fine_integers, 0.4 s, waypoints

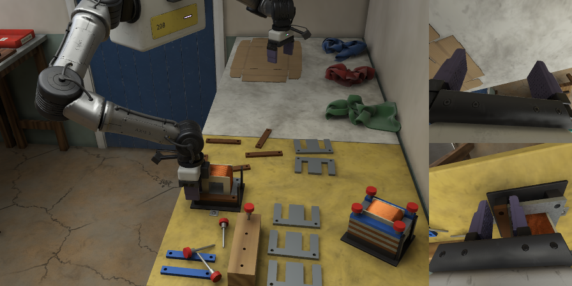R 459 -323 46, 0 0 -100, -54 84 0, 28. L 262 364 179, 0 0 -100, 0 -100 0, 94. Base. Camera 1146 -953 793, -58 61 -54, 74 67 -4
45861,-32350,4554,-8908,30065,51,2845,26239,36418,17873,31411,7,-16,9400,0,0,0

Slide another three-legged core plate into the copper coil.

44347,-33315,7664,-8906,30065,52,2845,26244,36428,17881,31412,7,-16,9400,-3,9,-3
